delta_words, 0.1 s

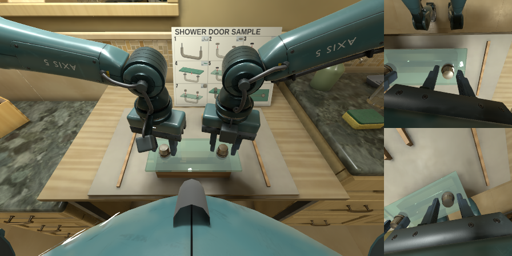R 80 334 233, 1 100 -1, 97 -1 -23, 42. L -72 335 232, 0 100 0, -97 0 24, 42. Base. Head 0 48. Camera 450, 0 74 67, 100 0 0

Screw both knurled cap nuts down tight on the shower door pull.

R right 1 up 7 L left 1 up 8 tipaway 0 B500500500
